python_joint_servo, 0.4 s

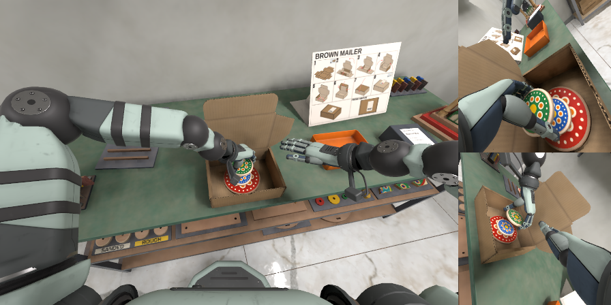R joints 124 83 73 135 51 -5 -75, 408 -214 945, 12 13 -98, 70 69 18, 24, tips 47 87 62, 22 120 82, 3 128 86, -15 122 82. L joints 115 19 67 113 40 11 -46, 450 -45 880, 1 -1 -100, -64 77 -1, 75, tips 13 8 104, 18 -80 105, 3 -80 105, -10 -79 102. Torso joints 649. Base. Head 0 52. Camera 128 -2 1375, 61 0 -79, 0 -100 0
right.servo_j([2.163, 1.445, 1.266, 2.365, 0.899, -0.092, -1.312])
right.gripper.move(0.024)
right.move_thumb(0.047, 0.087, 0.062)
right.move_index(0.022, 0.120, 0.082)
right.move_middle(0.003, 0.128, 0.086)
right.move_ring(-0.015, 0.122, 0.082)
left.servo_j([2.002, 0.325, 1.166, 1.971, 0.692, 0.183, -0.806])
left.gripper.move(0.075)
left.move_thumb(0.013, 0.008, 0.104)
left.move_index(0.018, -0.080, 0.105)
left.move_middle(0.003, -0.080, 0.105)
left.move_ring(-0.010, -0.079, 0.102)
torso.move(0.649)
base.move(0.000, 0.000, 0.000)
head.move(0.001, 0.909)

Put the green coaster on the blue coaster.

right.servo_j([2.163, 1.446, 1.266, 2.366, 0.899, -0.092, -1.312])
right.move_thumb(0.047, 0.088, 0.062)
right.move_index(0.023, 0.120, 0.082)
right.move_ring(-0.015, 0.122, 0.081)
left.servo_j([1.898, 0.308, 1.127, 1.948, 0.643, 0.275, -0.869])
left.gripper.move(0.060)
left.move_thumb(0.013, -0.004, 0.107)
left.move_index(0.018, -0.070, 0.106)
left.move_middle(0.003, -0.076, 0.105)
left.move_ring(-0.010, -0.078, 0.102)
head.move(0.002, 0.907)
